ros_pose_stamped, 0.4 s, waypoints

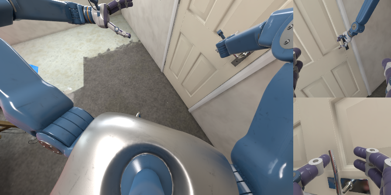R 791 -271 1079, 84 -32 -44, 26 -47 85, 37, tips 0 -28 146, 12 27 146, -12 27 146. L 576 251 1227, 28 -96 -6, -89 -24 -39, 126, tips 0 75 145, 12 -74 147, -12 -74 147. Camera 136 19 1485, 37 13 -92, 31 -95 -1
right_pose: {position: {x: 0.7908, y: -0.2711, z: 1.0792}, orientation: {x: 0.772, y: 0.351, z: 0.371, w: 0.379}}
right_gripper: {position: 0.0374}
right_thumb: {thumb_x: 0.0000, thumb_y: -0.0279, thumb_z: 0.1457}
right_index: {index_x: 0.0115, index_y: 0.0266, index_z: 0.1464}
right_middle: {middle_x: -0.0115, middle_y: 0.0266, middle_z: 0.1464}
left_pose: {position: {x: 0.5762, y: 0.2510, z: 1.2266}, orientation: {x: 0.484, y: -0.545, z: 0.619, w: 0.291}}
left_gripper: {position: 0.1261}
left_thumb: {thumb_x: 0.0000, thumb_y: 0.0751, thumb_z: 0.1455}
left_index: {index_x: 0.0115, index_y: -0.0741, index_z: 0.1465}
left_middle: {middle_x: -0.0115, middle_y: -0.0741, middle_z: 0.1465}

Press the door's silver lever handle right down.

right_pose: {position: {x: 0.7767, y: -0.2876, z: 1.0427}, orientation: {x: 0.750, y: 0.347, z: 0.290, w: 0.483}}
right_gripper: {position: 0.0363}
right_thumb: {thumb_x: 0.0000, thumb_y: -0.0277, thumb_z: 0.1459}
right_index: {index_x: 0.0115, index_y: 0.0260, index_z: 0.1469}
right_middle: {middle_x: -0.0115, middle_y: 0.0260, middle_z: 0.1469}
left_pose: {position: {x: 0.5756, y: 0.2508, z: 1.2272}, orientation: {x: 0.484, y: -0.545, z: 0.619, w: 0.291}}
